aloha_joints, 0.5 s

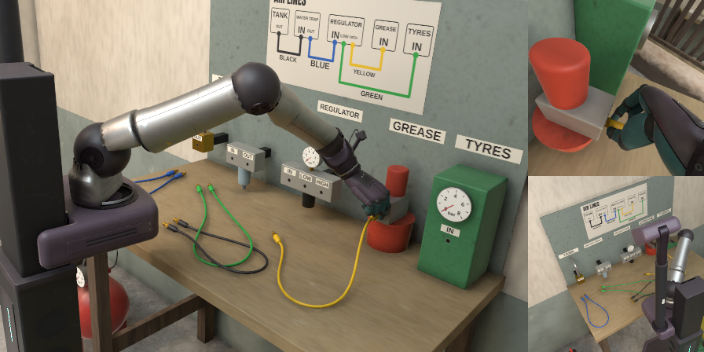R joints 47 64 50 79 79 -55 -51, 679 -263 116, 36 5 -93, 14 -99 0, 2, tips 15 36 124, 16 60 126, 6 45 63, -10 43 56, -22 42 51. Torso joints 704. Base. Camera -359 -1001 684, 61 70 -36, 77 -64 6
[0.817, 1.109, 0.870, 1.387, 1.380, -0.962, -0.885, 0.02, 0.015, 0.036, 0.124, 0.016, 0.060, 0.126, 0.006, 0.045, 0.063, -0.010, 0.043, 0.056, -0.022, 0.042, 0.051, 0.704, 0.000, 0.000, 0.000]

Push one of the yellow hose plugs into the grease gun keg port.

[0.819, 1.107, 0.870, 1.390, 1.380, -0.962, -0.885, 0.00, 0.015, 0.036, 0.124, 0.016, 0.060, 0.126, 0.006, 0.045, 0.062, -0.011, 0.043, 0.056, -0.021, 0.041, 0.051, 0.704, 0.000, 0.000, 0.000]
